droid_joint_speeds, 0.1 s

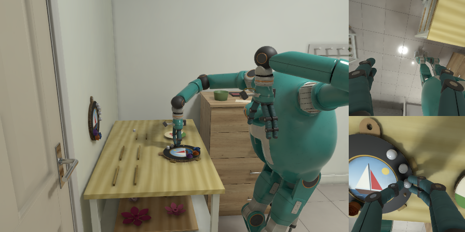R joints 70 67 -69 101 81 -77 139, 460 -276 33, 0 0 -100, 2 -100 0, 7, tips 0 -14 145, 12 10 146, -12 11 146. L joints 98 103 -60 128 -61 99 -38, 307 321 314, -1 0 -100, 0 -100 0, 126, tips 0 75 145, 12 -74 147, -12 -74 147. Torso joints 473. Base. Camera 786 1139 619, -20 -94 -28, -98 21 0

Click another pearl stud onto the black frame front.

[-0.03, -0.03, -0.01, -0.03, -0.03, 0.03, 0.00, 1.00, 0.000, -0.046, 0.016, 0.000, 0.043, 0.018, 0.000, 0.043, 0.024, 0.00, 0.00, 0.00, 0.00, 0.00, 0.00, 0.00, 0.00, 0.000, 0.000, 0.000, 0.000, 0.000, 0.000, 0.000, 0.000, 0.000, 0.000, 0.000, 0.000, 0.00]
